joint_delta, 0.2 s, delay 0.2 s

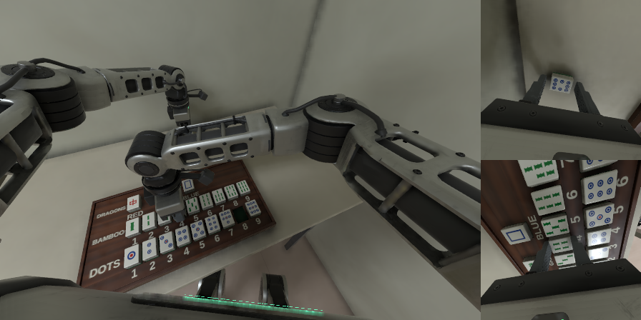R joints 81 -17 -99 84 84 -79 -15, 273 183 36, -4 7 -100, -89 -45 0, 39. L joints 88 26 -109 49 -79 74 -48, 591 253 24, 0 0 -100, -94 -34 0, 56. Torso joints 372. Base. Head 5 50. Camera 117 7 441, 64 5 -77, 9 -100 0

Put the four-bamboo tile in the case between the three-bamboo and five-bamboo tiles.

R499501499500499502500517 L499499500499500499500474 B500500500 E500499
